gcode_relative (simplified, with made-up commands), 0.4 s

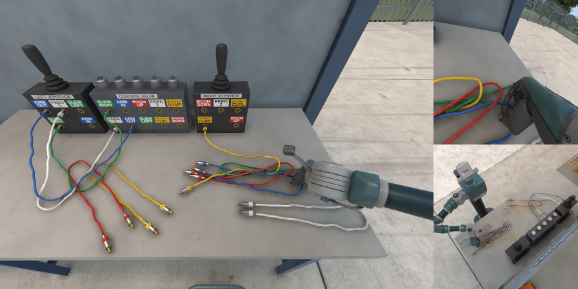R 440 -272 14, 17 19 -97, 71 -70 -2, 0, tips 18 37 106, 19 53 108, 6 45 63, -10 43 56, -22 42 51. Base. Head 0 47. Camera 132 -5 522, 68 0 -73, 0 -100 0

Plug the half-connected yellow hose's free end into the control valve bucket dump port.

G91 G1 X0.7 Y-1.9 Z1.4 A0.0 B0.1 C-1.0 S0.0
